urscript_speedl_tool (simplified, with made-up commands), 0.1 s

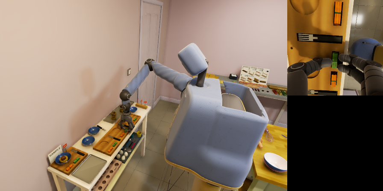R -118 961 1151, -1 100 0, 92 1 -39, 16, tips 0 -20 159, 15 18 161, -15 18 161. Base. Camera 994, 2 46 89, 100 -5 0

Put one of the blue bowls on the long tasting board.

speedl(in_tool([0.000, -0.002, -0.042, 0.00, 0.00, 0.00]), a=5)
rq_move(228)
set_thumb([0.000, 0.000, 0.000])
set_index([0.000, 0.000, 0.000])
set_middle([0.000, 0.000, 0.000])
set_base([0.000, 0.000, 0.00])
